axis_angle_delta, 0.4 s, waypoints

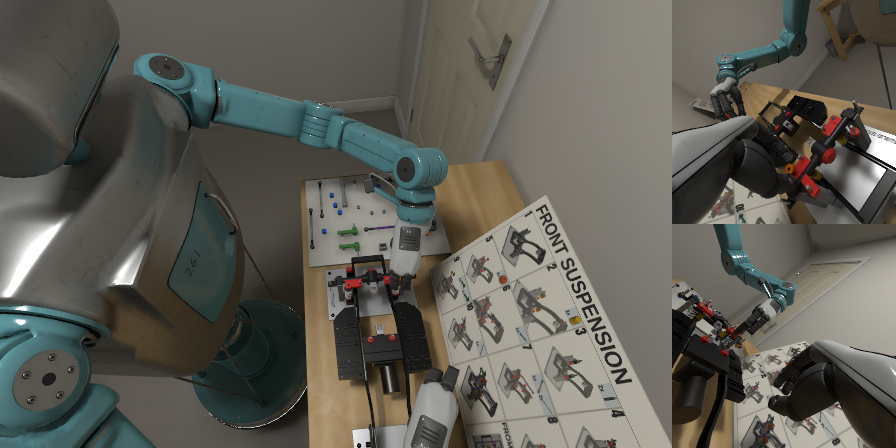R 529 -206 146, 35 44 -82, 29 78 55, 12, tips 15 33 124, 21 60 125, 4 60 125. L 484 -4 114, 1 -3 -100, 11 99 -3, 6, tips 9 -32 124, 21 -62 126, 7 -45 70. Base. Camera 405 -289 732, -6 55 -83, 100 3 -6

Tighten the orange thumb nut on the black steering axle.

right position: 0.0 0.0 0.0; gripper: 1.2; thumb: 0.0 0.0 -0.1; index: 0.0 0.0 0.0; middle: 0.0 0.0 0.0
left gripper: 0.0; thumb: 0.7 -1.1 -0.2; index: -0.5 1.1 -0.2; middle: 0.0 0.0 0.0
base: 0.0 0.0 0.0
